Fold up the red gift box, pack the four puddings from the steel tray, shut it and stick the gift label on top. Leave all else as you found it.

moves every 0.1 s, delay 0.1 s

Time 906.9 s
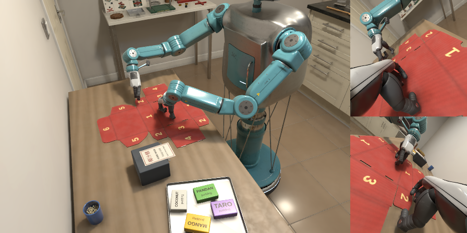C538 R443690530502599488513488402028t516517607i516576608m506544574e493651599 L480693495500600500561500420028t516483607i516423608m506456575e560661461

hold
Li499499500
Lt500501500
hold
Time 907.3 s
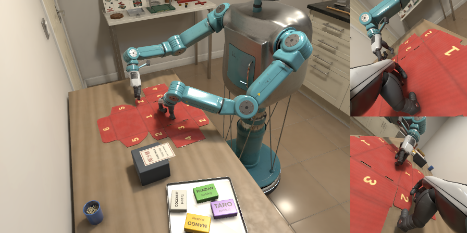C538 R443689530502599488513488402028t516517607i516576608m506544574e493651599 L480694495499600500560501420028t516482606i516424607m506456575e560661461

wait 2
R498501500 Li500499501
R497501500 Lt501502501
Li499499502
hold
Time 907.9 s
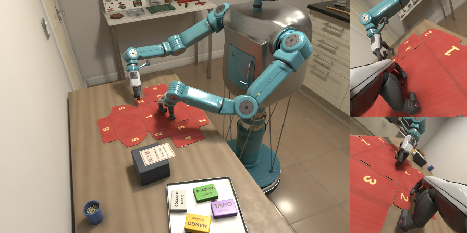C538 R443690530502599488513488402028t516517607i516576608m506544574e493651599 L480694495499600500560500420028t516483606i516424607m506456575e560661461

hold
hold
R501508500 Li499498501
R503514500 Li499497501
R503513499
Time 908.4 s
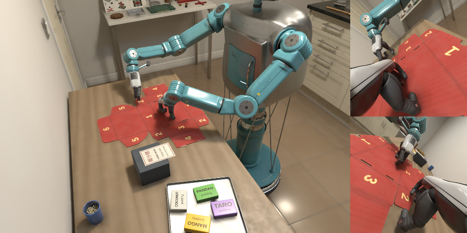C538 R443691530502599488513488402028t516517607i516576608m506544574e493651599 L480694495499600500560501420028t516483607i516424607m506456575e560661462

R502508497
R502504494
R503503492500499500500 Lt501501500
R502498493t501500500
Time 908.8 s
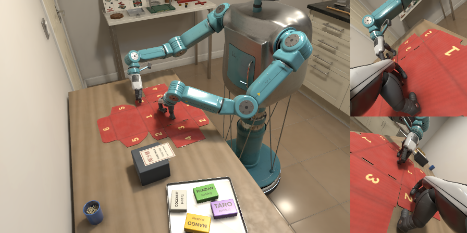C538 R444693529501599488513488402028t515517607i516576608m506544574e494653599 L480694495499600500560500420028t516483607i516424607m506456575e560660462

R501493495 Li499497502
R501486495
R502481493 Li499496502
R504480489
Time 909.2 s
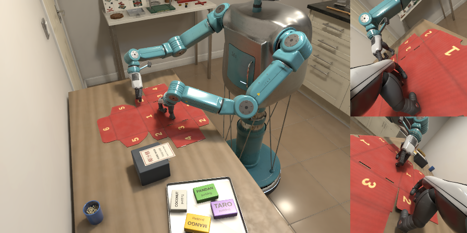C538 R445690528501599488513488402029t515516607i516576608m506544574e494652598 L480694495499600500560500420028t516483606i516424607m506456575e560661461

R504482489t501502499
R499493501
R492506514t501503499
R490518518t501501500 Li499496502
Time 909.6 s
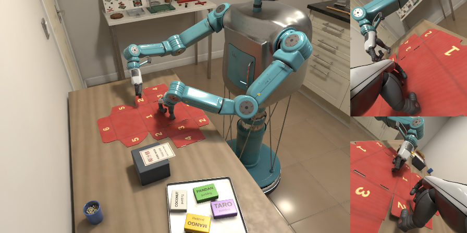C538 R445684527501599488514488402028t516517606i516576608m506544574e493650598 L480694495499600500560501420028t516483606i516423607m506456575e560661462

R494524511t500499500
R499522501
R502516492
R505506485 Lt501502501
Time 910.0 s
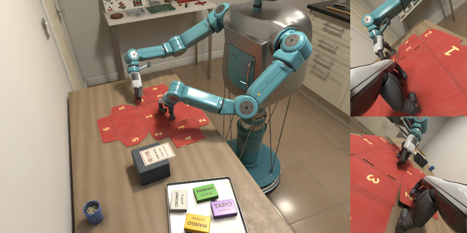C538 R444692530502599488513488402028t517517607i516576608m506544574e494653599 L480694495499600500560501420028t516483606i516424607m506456575e560661461

R508498481
R507488483 Li499495502
R505480486
R505479485
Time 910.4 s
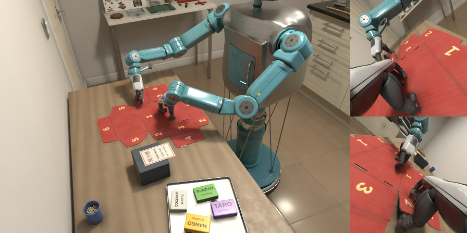C538 R446690524501599488513488402028t516517607i516576608m506544574e494653596 L480694495499600500560501420028t516483607i516423607m506456575e560661461

R507482482500501500500t499500500
R509489477500504500500 Li499496502
R509496475500506500500
R509504475500507500500
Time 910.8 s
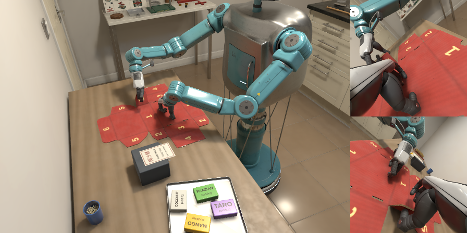C538 R449683517501599488511488401029t516516607i516576608m506544574e494651593 L480694495499600500560501420029t516483607i516423607m506456575e560661461

R507511477500507500500t500501500
R506515481500507500500
R504518485500508499500
R501521489500508499500t502503499m500498499 Lt501501500
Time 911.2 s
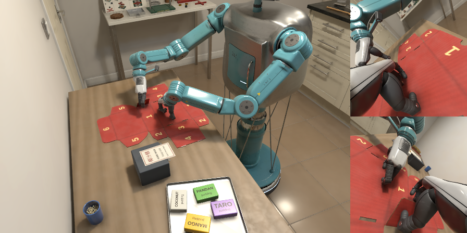C538 R453685507499599488500488401032t514515608i516576608m506546576e495653589 L480693495498600500560501420029t516483607i516423608m506456575e560660462

R499518493499508499500t502502499m500498499 Li499497502
R499511496499508500500
R499504498499506500500
R499485500500501500500
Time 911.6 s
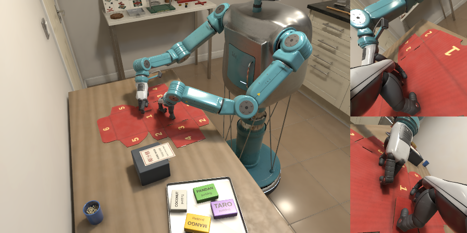C538 R453691504498599488489488401027t516518606i516577608m506543574e498657587 L480694495498600500560501420029t516483607i516423608m506456575e560661461

R499465502500496500500
R498455509500493500500
R498460518500491500500t500499500
R497474532500490500500e489488522
